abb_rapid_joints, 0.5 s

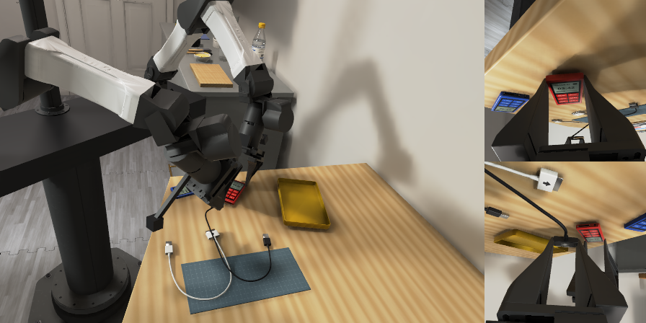R joints 26 61 44 48 57 -46, 558 15 67, 12 67 -74, -99 17 0, 25. L joints 9 41 87 37 60 -62, 511 176 17, 14 -52 -84, 96 26 0, 39. Camera 873 -416 526, -44 72 -54, 80 59 13
T_ROB_R: MoveAbsJ [25.7,60.6,43.7,47.5,56.6,-45.8], vmax, fine, tool0;
T_ROB_R: g_MoveTo 24.8;
T_ROB_L: MoveAbsJ [9.1,41.1,86.9,37.1,60.3,-61.7], vmax, fine, tool0;
T_ROB_L: g_MoveTo 38.7;

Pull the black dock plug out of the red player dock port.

T_ROB_R: MoveAbsJ [19.4,62.3,40.9,46.3,49.1,-49.5], vmax, fine, tool0;
T_ROB_R: g_MoveTo 14.8;
T_ROB_L: MoveAbsJ [11.5,34.6,100.0,21.1,66.6,-41.0], vmax, fine, tool0;
T_ROB_L: g_MoveTo 28.7;
